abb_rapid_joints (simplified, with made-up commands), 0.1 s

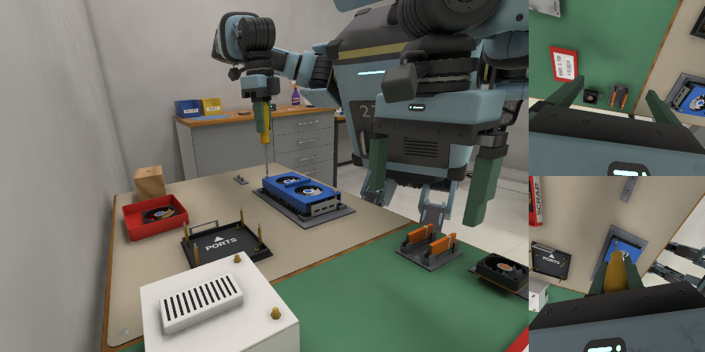R joints 148 50 -108 121 109 -84 140, 425 -214 182, -1 2 -100, -96 -29 0, 27. L joints 119 32 -82 86 -91 97 -146, 571 173 137, 0 0 -100, -35 -94 0, 110. Torso joints 375. Base. Camera 912 239 274, -69 -65 -32, -67 74 -6
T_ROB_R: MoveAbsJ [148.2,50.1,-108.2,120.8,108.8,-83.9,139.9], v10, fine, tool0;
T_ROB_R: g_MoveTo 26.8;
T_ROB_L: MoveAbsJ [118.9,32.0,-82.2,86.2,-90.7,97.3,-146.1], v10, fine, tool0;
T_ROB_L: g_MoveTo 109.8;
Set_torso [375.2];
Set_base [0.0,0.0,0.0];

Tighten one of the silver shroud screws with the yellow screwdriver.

T_ROB_R: MoveAbsJ [145.6,50.3,-105.1,120.6,108.2,-86.1,112.0], v150, fine, tool0;
T_ROB_R: g_MoveTo 0.0;
